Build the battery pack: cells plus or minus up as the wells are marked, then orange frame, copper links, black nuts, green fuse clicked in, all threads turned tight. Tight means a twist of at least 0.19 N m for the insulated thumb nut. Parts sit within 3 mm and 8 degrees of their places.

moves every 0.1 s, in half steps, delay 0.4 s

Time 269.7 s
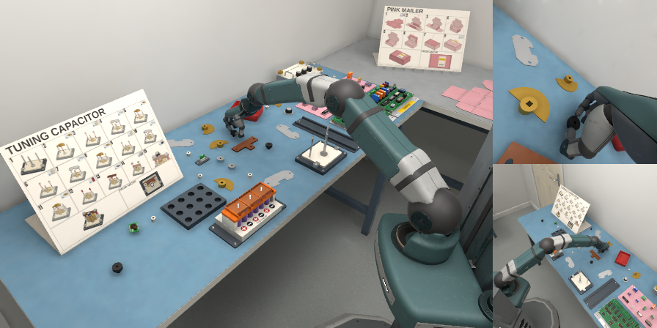C537 R493696556500600500438500578015t517526607i517568607m506544574e565612471

Ri500495500
Ri500495500
Rt500501500i500500499
Rt501506499i501497498m500500499
Rt501510497i502493496m500500497
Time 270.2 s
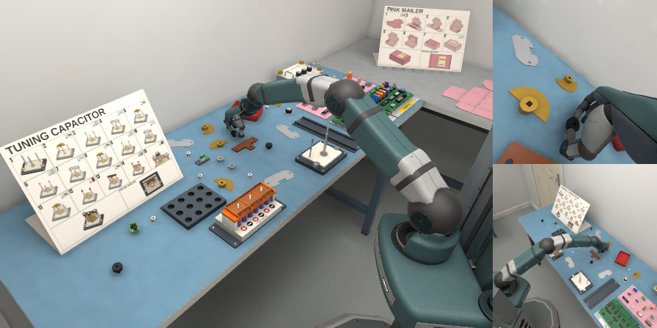C537 R493696556500600500438500578014t517524607i518561608m506544574e565612471

Rt501512496i502490495
Ri502488493m500500497
Rt500508495m500500497
R500496500i501488493m500500497
R500488500m500500497
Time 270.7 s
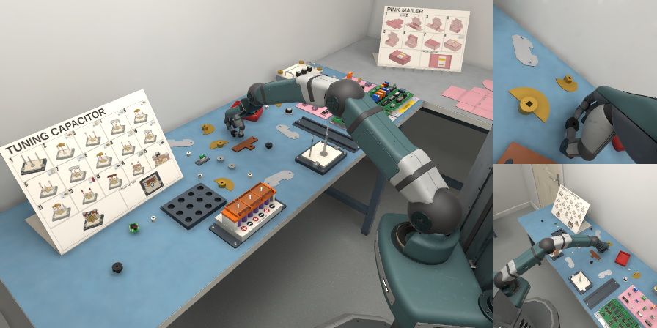C537 R493696556500600500438500578011t518526607i519560608m506544573e565612471

R500468500
R500446500t498507495m500500497
R500430500
R500422498m500500497
R500420498
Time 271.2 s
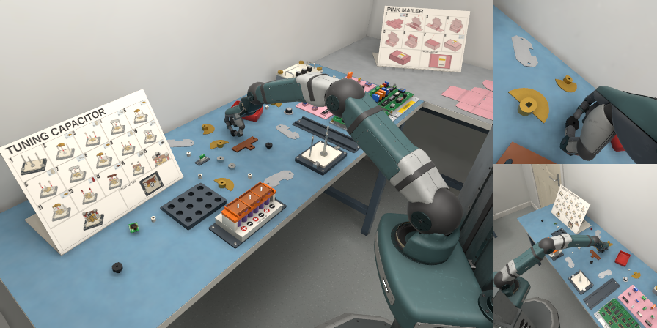C537 R493695556500600500438500578009t519528608i518561609m506544568e566612471

R500424500
R500440500m500501498
R500458500
R500476500
hold
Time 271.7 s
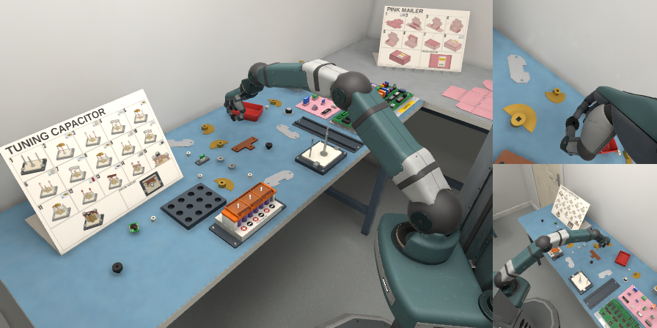C537 R493676556500600500438500578009t519528608i518561609m506544564e568605468

hold
hold
hold
B497500504
B488500516
